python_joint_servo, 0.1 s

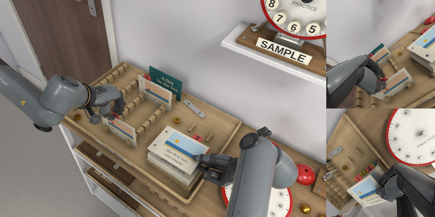R joints 39 47 -32 75 99 -86 90, 592 -185 101, -27 94 -22, 15 -19 -97, 0, tips 17 39 123, 24 53 124, 6 52 124, -14 43 57. L joints 57 60 -81 127 21 -79 98, 529 95 131, 11 2 -99, -99 -11 -11, 10, tips 17 -34 123, 25 -60 125, 6 -60 124, -13 -40 67. Torso joints 638. Base. Camera 252 -340 727, 50 43 -75, 67 -74 2
right.servo_j([0.682, 0.824, -0.567, 1.306, 1.720, -1.496, 1.578])
right.gripper.move(0.000)
right.move_thumb(0.017, 0.039, 0.123)
right.move_index(0.024, 0.053, 0.124)
right.move_middle(0.006, 0.052, 0.124)
right.move_ring(-0.014, 0.043, 0.057)
left.servo_j([1.001, 1.041, -1.418, 2.223, 0.366, -1.384, 1.714])
left.gripper.move(0.010)
left.move_thumb(0.017, -0.034, 0.123)
left.move_index(0.025, -0.060, 0.125)
left.move_middle(0.006, -0.060, 0.124)
left.move_ring(-0.013, -0.040, 0.067)
torso.move(0.638)
base.move(0.000, 0.000, 0.000)

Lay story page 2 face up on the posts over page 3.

right.servo_j([0.680, 0.821, -0.569, 1.302, 1.718, -1.493, 1.575])
right.move_thumb(0.021, 0.068, 0.108)
right.move_index(0.023, 0.036, 0.116)
right.move_middle(0.006, 0.037, 0.115)
left.servo_j([0.997, 1.038, -1.420, 2.219, 0.359, -1.380, 1.716])
left.gripper.move(0.002)
left.move_thumb(0.017, -0.037, 0.123)
left.move_index(0.025, -0.055, 0.125)
left.move_middle(0.006, -0.055, 0.124)
